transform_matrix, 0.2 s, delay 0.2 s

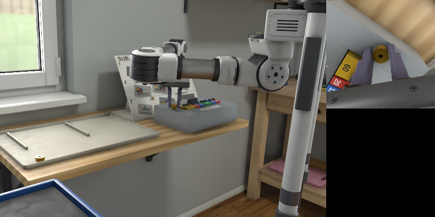R 611 -154 96, -1 1 -100, 87 49 0, 25. Base. Camera 58 1036 407, 44 -87 -24, -89 -46 4
matrix: -0.488 0.873 -0.006 0.611 0.873 0.488 0.013 -0.154 0.015 0.001 -1.000 0.096; gripper: 0.025
base: 0.000 0.000 0.000

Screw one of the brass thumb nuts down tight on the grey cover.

matrix: -0.591 0.807 -0.007 0.612 0.807 0.591 0.013 -0.155 0.014 0.002 -1.000 0.096; gripper: 0.040
